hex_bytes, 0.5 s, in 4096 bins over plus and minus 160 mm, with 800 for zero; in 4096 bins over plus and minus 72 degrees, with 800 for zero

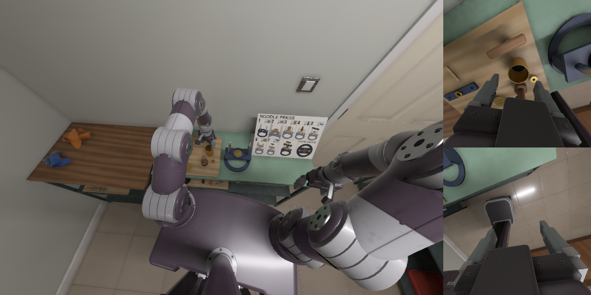R 357 600 171, 0 100 0, 97 0 -23, 94. L -88 800 515, 0 100 -1, 77 -1 -63, 76. Camera 932, 0 85 52, 100 0 0

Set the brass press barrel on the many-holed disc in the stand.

7FC8038008008008000008028078518027FD7FD31C
